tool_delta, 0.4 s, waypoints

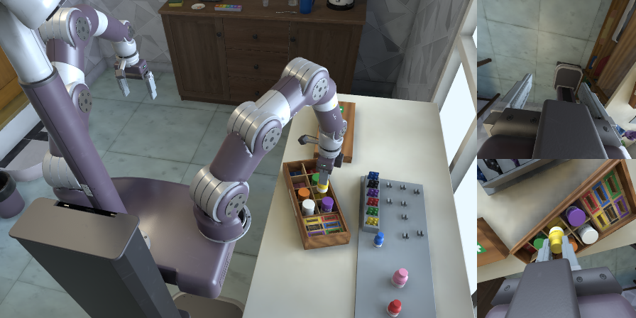R 223 918 784, 0 100 0, -40 0 -92, 23. L -392 707 1024, 0 100 0, 97 0 -26, 94. Base. Camera 1045, -5 72 69, 100 7 0

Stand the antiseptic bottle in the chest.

R500499530500500499477 L500500500 B500500500
